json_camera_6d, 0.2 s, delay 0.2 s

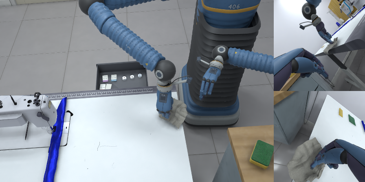R 151 87 1244, 23 36 90, -25 92 -30, 6, tips 16 26 144, 15 58 142, 7 34 81, -9 31 71. L 317 29 1315, -21 93 31, 40 -21 89, 7, tips 15 -24 144, 16 -59 142, 5 -34 82, -9 -32 71. Camera 1148, -5 -64 -77
{"right": {"position": [0.151, 0.087, 1.244], "rotation": [0.939, 0.161, -0.304, -0.254, 0.920, -0.299], "gripper": 0.006, "thumb": [0.016, 0.026, 0.144], "index": [0.015, 0.058, 0.142], "middle": [0.007, 0.034, 0.081], "ring": [-0.009, 0.031, 0.071]}, "left": {"position": [0.317, 0.029, 1.315], "rotation": [-0.894, -0.309, 0.325, 0.399, -0.213, 0.892], "gripper": 0.007, "thumb": [0.015, -0.024, 0.144], "index": [0.016, -0.059, 0.142], "middle": [0.005, -0.034, 0.082], "ring": [-0.009, -0.032, 0.071]}}

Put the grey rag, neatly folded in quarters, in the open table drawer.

{"right": {"position": [0.171, 0.086, 1.244], "rotation": [0.939, 0.161, -0.304, -0.254, 0.920, -0.298], "gripper": 0.007, "thumb": [0.015, 0.024, 0.144], "index": [0.015, 0.059, 0.143], "middle": [0.007, 0.035, 0.081], "ring": [-0.009, 0.031, 0.071]}, "left": {"position": [0.317, 0.029, 1.315], "rotation": [-0.894, -0.309, 0.325, 0.398, -0.213, 0.892], "gripper": 0.008, "thumb": [0.015, -0.023, 0.144], "index": [0.015, -0.058, 0.143], "middle": [0.005, -0.034, 0.082], "ring": [-0.009, -0.032, 0.071]}}
